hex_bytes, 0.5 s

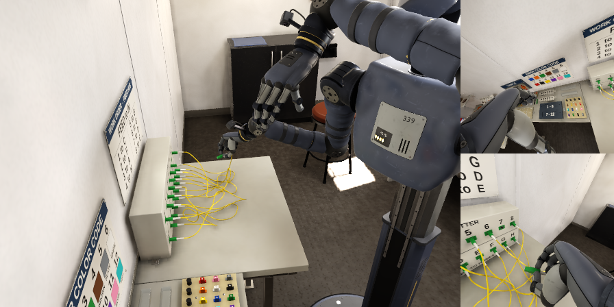R -65 731 1149, -41 89 -17, -46 -4 89, 0, tips 17 36 107, 19 56 109, 6 45 63, -10 43 56, -22 41 51. L 89 316 658, 0 100 0, 84 0 54, 96, tips 15 12 123, 21 -106 124, 4 -106 125, -13 -107 122, -28 -104 102. Base. Camera 1787, -2 53 85, 100 5 0

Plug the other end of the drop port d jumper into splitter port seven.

AF1B0B9A16317D0BA4FFD800800800800800800800800800800800800800800800800800800800800800000800800800800800800800800800800800800800800800800800800
